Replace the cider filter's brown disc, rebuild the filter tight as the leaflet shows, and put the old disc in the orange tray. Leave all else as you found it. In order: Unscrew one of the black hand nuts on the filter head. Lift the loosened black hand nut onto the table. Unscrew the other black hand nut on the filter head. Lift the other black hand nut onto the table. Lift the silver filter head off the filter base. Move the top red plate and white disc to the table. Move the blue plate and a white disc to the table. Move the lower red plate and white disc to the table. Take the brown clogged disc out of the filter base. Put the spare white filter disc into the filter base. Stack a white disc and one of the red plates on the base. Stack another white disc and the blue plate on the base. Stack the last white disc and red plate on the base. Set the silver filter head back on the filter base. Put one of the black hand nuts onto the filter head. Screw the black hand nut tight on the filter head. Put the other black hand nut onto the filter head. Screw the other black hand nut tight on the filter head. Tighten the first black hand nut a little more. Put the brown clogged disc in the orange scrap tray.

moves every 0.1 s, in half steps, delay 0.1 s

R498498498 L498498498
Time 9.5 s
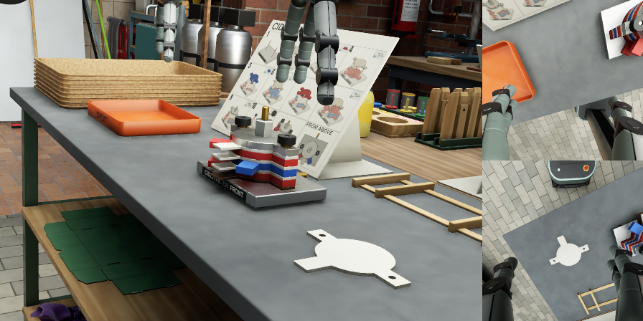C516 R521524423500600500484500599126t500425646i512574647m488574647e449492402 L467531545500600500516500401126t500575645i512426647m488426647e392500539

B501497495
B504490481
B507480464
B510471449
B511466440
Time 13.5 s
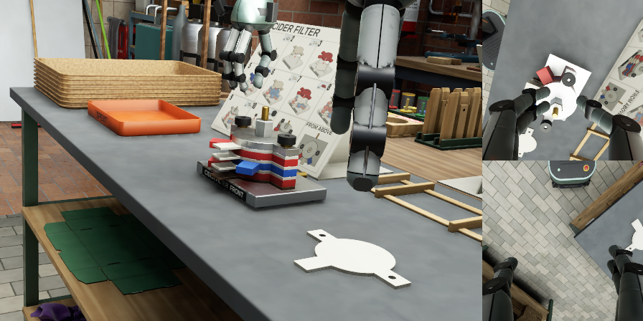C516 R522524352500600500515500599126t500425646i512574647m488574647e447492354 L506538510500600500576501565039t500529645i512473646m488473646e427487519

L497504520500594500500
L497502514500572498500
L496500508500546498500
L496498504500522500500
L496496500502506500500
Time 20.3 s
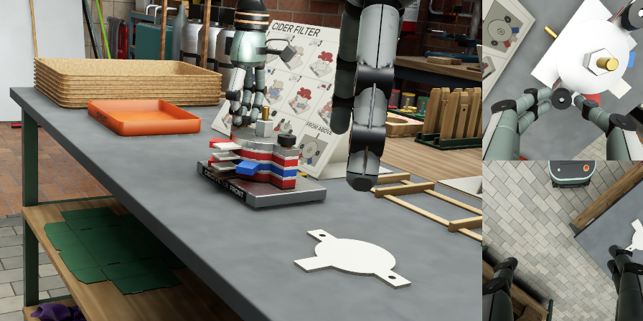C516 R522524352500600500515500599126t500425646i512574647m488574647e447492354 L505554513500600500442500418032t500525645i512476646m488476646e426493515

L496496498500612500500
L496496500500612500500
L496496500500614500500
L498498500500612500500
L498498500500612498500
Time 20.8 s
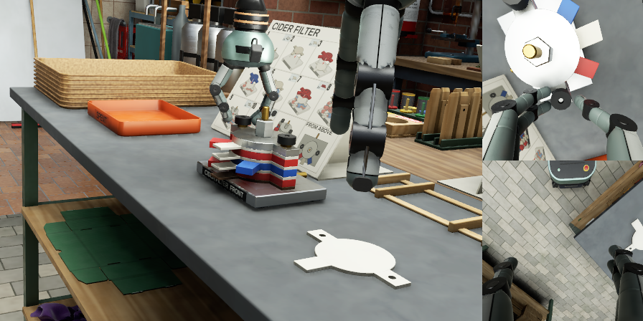C516 R522524352500600500515500599126t500425646i512574647m488574647e447492354 L505554513500600500401499511033t500526645i512476647m488476646e425493515

L498498498500612500500
L498496498500614500500
L498496498500614500500
L498496500500614500500
L498498500500614500500
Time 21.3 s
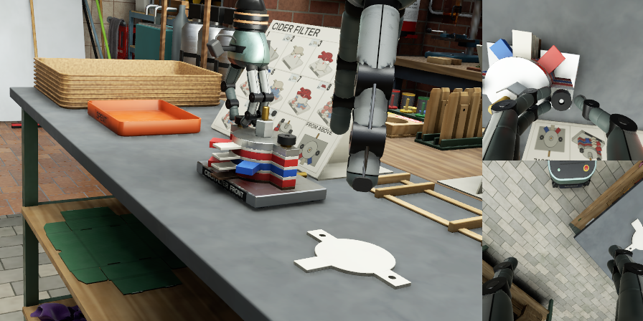C516 R522524352500600500515500599126t500425646i512574647m488574647e447492354 L505554513500600500461500592033t500526645i512476647m488476646e425493516

L498498498500614500500
L498498498500612500500
L500496498500614500500
L498496498500612500500
L498498498500612500500i500501500
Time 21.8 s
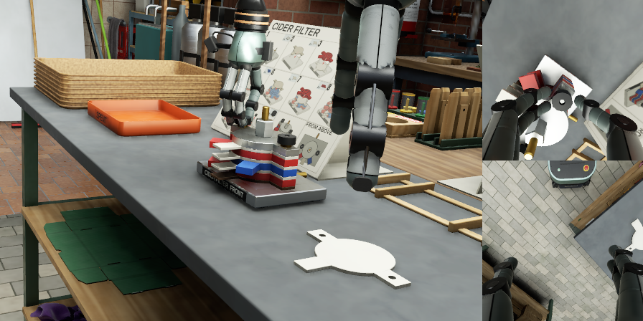C516 R522524352500600500515500599126t500425646i512574647m488574647e447492354 L506554513500600500562500579033t500526645i512476647m488476646e426493515

L498498498500606500500t500495500i500505500m500504500
L498496498500596498500i500505500
L496496500500566498500i500505500m500504500
L496498500500528500500t500496499i500503499
Lt500487495i500510496m500508497
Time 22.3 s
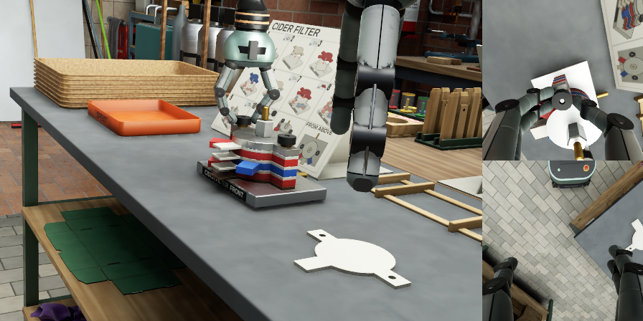C516 R522524352500600500515500599126t500425646i512574647m488574647e447492354 L506554514500600500600500509025t500522646i512481647m488480646e426493515

L496496496500500500500t500478491i500515494m500515495
Lt500482493i500512496m500512496
Lt500481492i500513496m500513496
Lt500482493i500512496
L496496496500476500500t500483493i500511496m500512496
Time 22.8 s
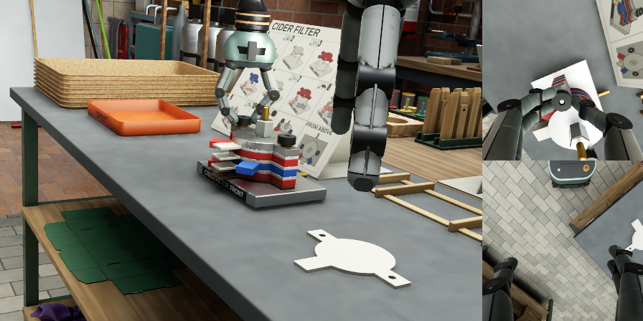C516 R522524352500600500515500599126t500425646i512574647m488574647e447492354 L506554514500600500600500508020t500520645i512484646m488482646e426493515

L496496496500440500500t500484494i500510497m500511497
L496496498500412500500t500485495i500509497m500510497
L496496498500396500500t500486495i500508497m500509497
L496496498500388500500t500487495i500507497m500508497
L496496498500386500500t500489496i500506498
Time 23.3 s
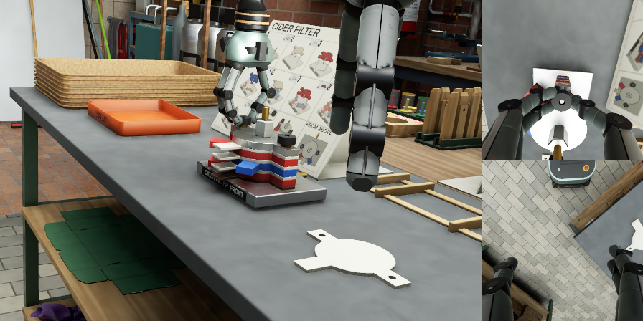C516 R522524352500600500515500599126t500425646i512574647m488574647e447492354 L506554514500600500571500571020t500520645i512484646m488482646e426493515

L496496498500386500500t500490496m500507498
L496496498500386500500i500506498
L498496498500386500500
L498496498502386500500
L498496498502388500500
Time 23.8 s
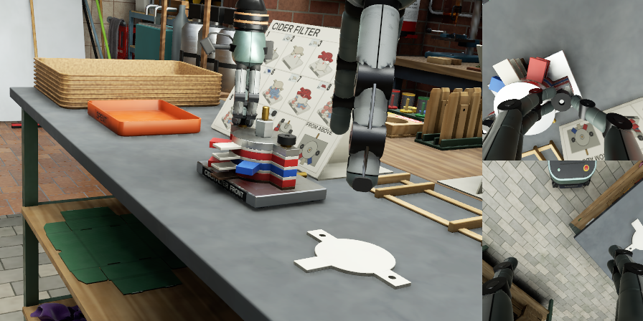C516 R522524352500600500515500599126t500425646i512574647m488574647e447492354 L505554513500600500472500596020t500520645i512483646m488481646e426493515

L498496498500388500500
L498496500500388498500
L496496500500386500500
L496496500500384500500t500489496i500507498m500509497
L498496500502386500500
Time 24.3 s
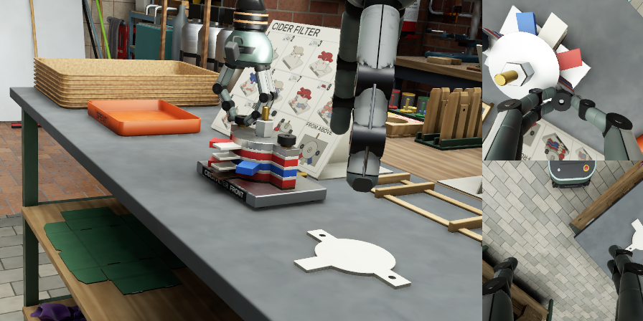C516 R522524352500600500515500599126t500425646i512574647m488574647e447492354 L505554513500600500403500522021t500520645i512483646m488481646e425493516

L496496500502388500500
L496496500500388500500
L496496500500386500500
L496496500500388500500
L496496500500386500500
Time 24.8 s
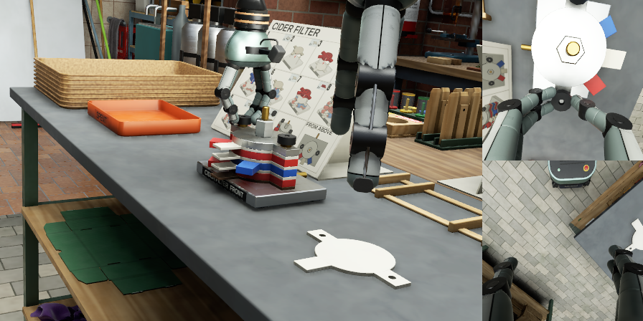C516 R522524352500600500515500599126t500425646i512574647m488574647e447492354 L506554513500600500433500425020t500520645i512483646m488481646e425493515

L494496502500388500500
L494496500500388502500
L494496500500386502500
L494496500500386500500
L494496500500386500500
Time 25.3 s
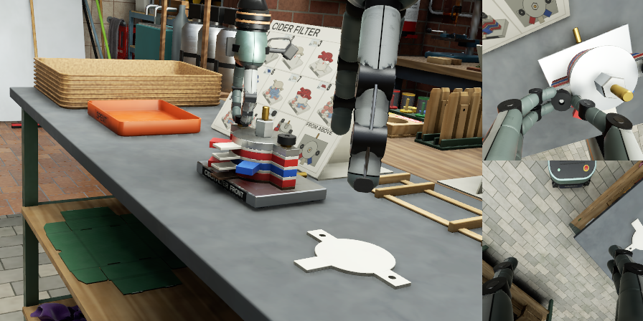C516 R522524352500600500515500599126t500425646i512574647m488574647e447492354 L506553513500600500533500406020t500520645i512483646m488481646e426493515

L494496500500388500500
L494496498500396502500t500494498i500503499m500504499
L494496498500420502500t500499500i500501500m500501500
L494498498500460500500t500501500i500498500m500499500
L494498498500510500500t500502500i500497500m500497500
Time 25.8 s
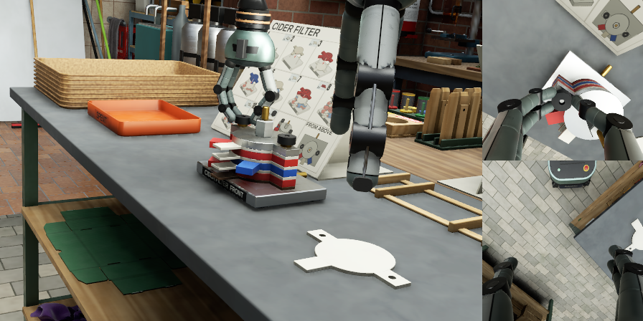C516 R522524352500600500515500599126t500425646i512574647m488574647e447492354 L506553513500600500594500465022t500521645i512483646m488481646e426493515

L494498498500552500500t500503500i500496500m500496500
L496498496500586500500
L496496498500606500500t500501499
L498496498500612500500i500497500
L496498498500614500500t500501500i500497500m500499500
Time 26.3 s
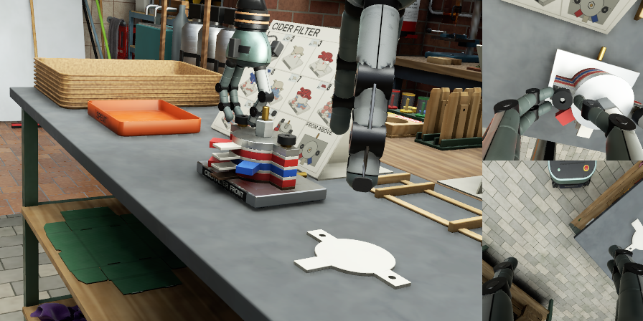C516 R522524352500600500515500599126t500425646i512574647m488574647e447492354 L506553513500600500551500414029t500524645i512479646m488477646e426493515

L496498498500612500500
L496496500500614500500m500499500
L496496500500612498500
L496498500500612498500
L496498500500614500500
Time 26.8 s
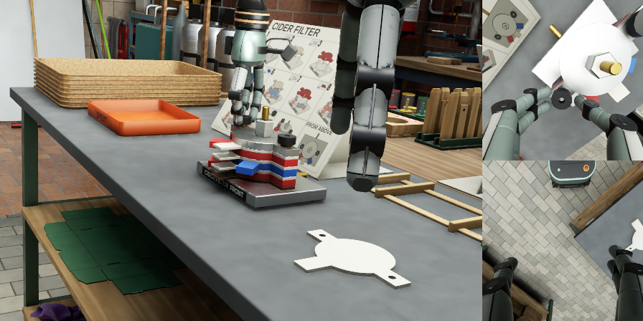C516 R522524352500600500515500599126t500425646i512574647m488574647e447492354 L505553513500600500450500413032t500525645i512476646m488476646e425493516

L498496498500614500500
L498496498500610500500
L498496500500612500500
L498498500500612500500
L498498500500612500500
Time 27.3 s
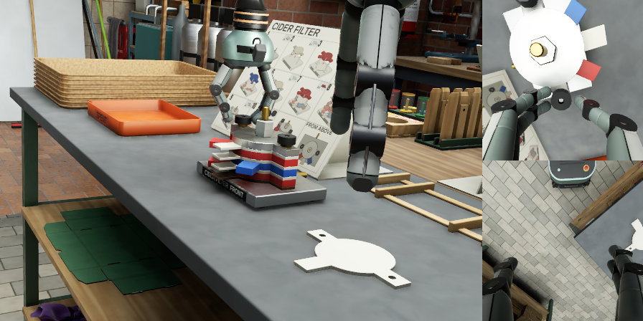C516 R522524352500600500515500599126t500425646i512574647m488574647e447492354 L505553513500600500400500502032t500525645i512476646m488476646e425493516

L498496500500614500500
L498496500500614500500
L498498498500612500500
L498498498500614500500
L498496500500614500500
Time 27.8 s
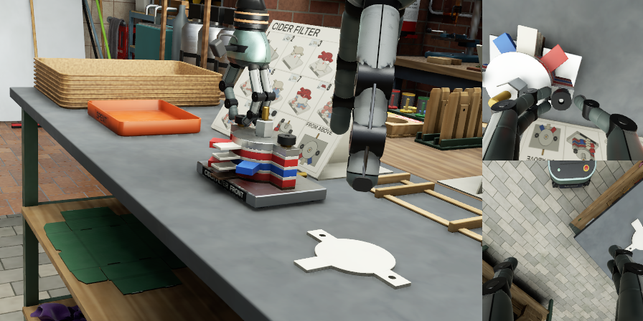C516 R522524352500600500515500599126t500425646i512574647m488574647e447492354 L505554513500600500453500588032t500525645i512476646m488476646e426493515

L498496500500614500500
L498498498500614500500
L498498498500614500500
L498496498500612498500
L498496498500614498500
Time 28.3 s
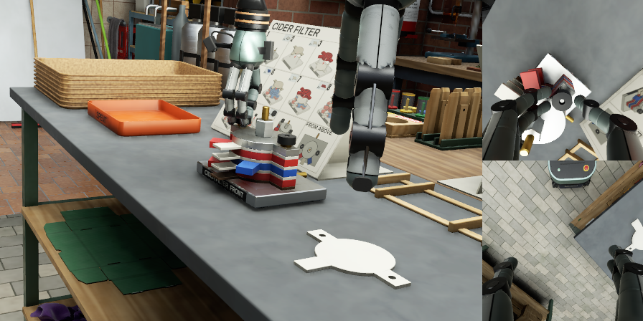C516 R522524352500600500515500599126t500425646i512574647m488574647e447492354 L506553514500600500554500584032t500525645i512476646m488476646e426493515

L496498498500612500500t500495500i500504500m500505500
L498498498500602500500
L498498498500582500500i500504500
L496498498500544500500t500496498i500503499m500502499
L496496498t500486495i500509497m500509497
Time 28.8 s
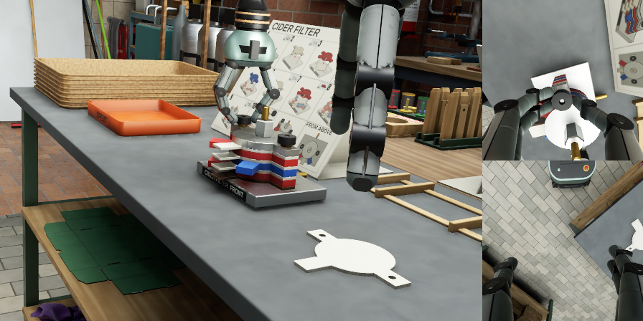C516 R522524352500600500515500599126t500425646i512574647m488574647e447492354 L506554513500600500599500510025t500522645i512480646m488480646e426493515

Lt500483493i500511496m500511496
Lt500483493i500511496m500511496
Lt500481492i500512496m500512496
Lt500479491i500515495m500515495
L496496498500496500500
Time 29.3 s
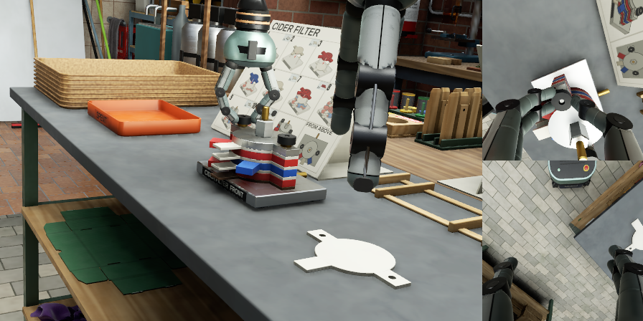C516 R522524352500600500515500599126t500425646i512574647m488574647e447492354 L506554513500600499600500508019t500519644i512483645m488483645e426493515

L496496498500466500500t500480491i500514495m500514495
L494494498500430500500t500481493i500512496m500512496
L494496498502406500500t500483493i500511496
L496496498502394500500t500484494i500510497m500510497
L496496498500388498500t500485494i500509497
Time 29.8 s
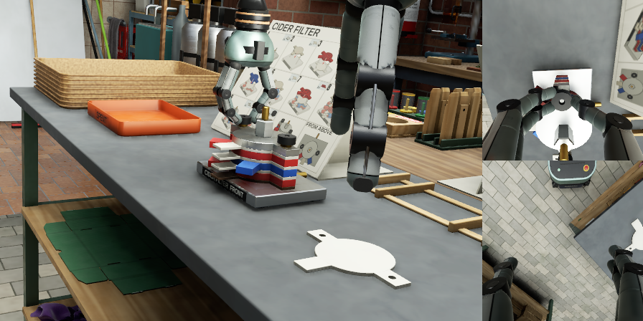C516 R522524352500600500515500599126t500425646i512574647m488574647e447492354 L506554513500600500580500559019t500519645i512483645m488483645e426493515

L496496500500386498500t500486495i500508497m500509497
L496496498500386500500t500487495m500508497
L496496498500388500500
L496496498500388500500t500488496i500507498
L496496498500388500500
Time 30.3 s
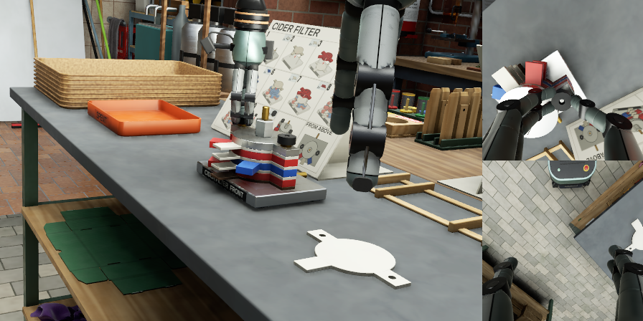C516 R522524352500600500515500599126t500425646i512574647m488574647e447492354 L506554513500600500487500599020t500519645i512482646m488482646e425493516

L496496498500388500500t500487495i500508497
L496496498500388500500
L496496498500386500500
L496496498500388500500t500488496i500508498
L496496498500388500500
